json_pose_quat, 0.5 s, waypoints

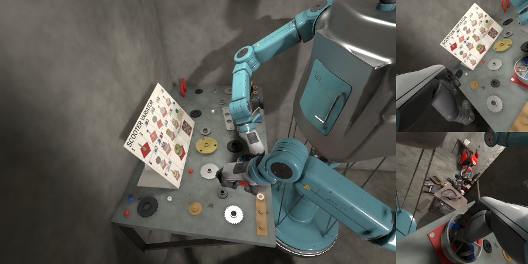R 332 43 81, -9 1 -100, -14 99 2, 10, tips 15 29 125, 15 63 126, 7 45 64. L 461 238 223, 0 0 -100, -87 50 0, 26, tips 16 -18 107, 16 -75 107, 6 -44 74. Base. Camera 538 545 757, 2 -73 -69, -99 9 -12
{"right": {"position": [0.332, 0.043, 0.081], "rotation": [0.046, 0.069, -0.997, -0.006], "gripper": 0.010, "thumb": [0.015, 0.029, 0.125], "index": [0.015, 0.063, 0.126], "middle": [0.007, 0.045, 0.064]}, "left": {"position": [0.461, 0.238, 0.223], "rotation": [0.002, 0.501, -0.866, -0.001], "gripper": 0.026, "thumb": [0.016, -0.018, 0.107], "index": [0.016, -0.075, 0.107], "middle": [0.006, -0.044, 0.074]}, "base": [0.000, 0.000, 0.000]}

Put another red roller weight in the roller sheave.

{"right": {"position": [0.332, 0.043, 0.094], "gripper": 0.011, "thumb": [0.015, 0.030, 0.125], "index": [0.015, 0.064, 0.126], "middle": [0.006, 0.043, 0.073]}}
